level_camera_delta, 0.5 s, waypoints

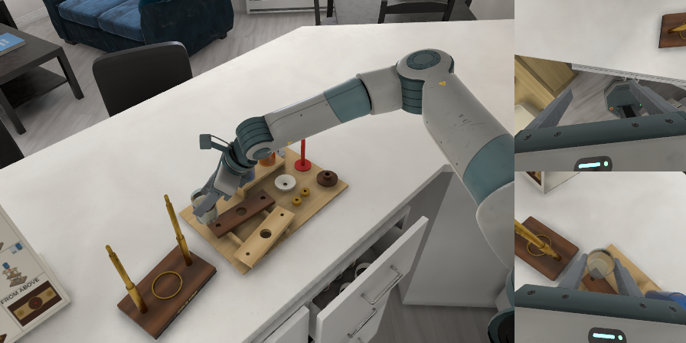R -183 717 640, -57 82 11, 17 -1 98, 57. L -372 552 85, 0 100 0, 54 0 84, 128. Base. Camera 829, -5 70 71, 100 7 0

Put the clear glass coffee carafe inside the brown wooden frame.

R524490362500521500496 L499501501500500500500 B499500500
